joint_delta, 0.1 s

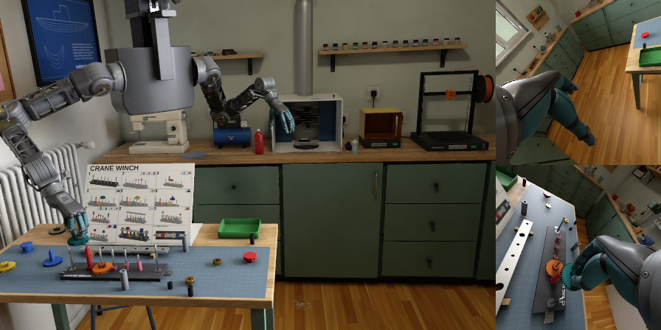R joints -41 67 17 102 81 -36 -25, 404 -500 141, -1 -1 -100, 94 35 -1, 11, tips 15 32 124, 24 58 125, 7 59 125, -10 43 56. L joints -39 28 50 144 56 -82 -1, 303 439 309, 0 0 -100, -100 0 0, 96, tips 15 12 123, 21 -106 124, 4 -106 125, -13 -107 122. Torso joints 523. Base. Camera 1612 -774 660, -76 59 -28, 63 78 -5

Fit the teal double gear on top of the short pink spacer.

R621487372538270496785489t501512496i499493498m500494497r500500500 L500500502500502500499500 B500500500
